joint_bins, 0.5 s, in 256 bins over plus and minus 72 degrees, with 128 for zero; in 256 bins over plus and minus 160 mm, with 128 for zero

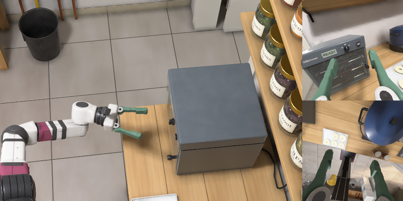R joints 109 4 7 -157 110 -158, 538 22 419, 0 0 -100, 0 -100 0, 100. L joints -17 58 83 1 35 -125, 444 488 257, 95 -32 0, -32 -95 1, 84. Torso joints 896. Camera 342 -307 1788, 8 50 -86, 99 -13 2

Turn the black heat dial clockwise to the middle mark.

127 128 130 128 129 129 255 126 129 129 130 128 127 254 128
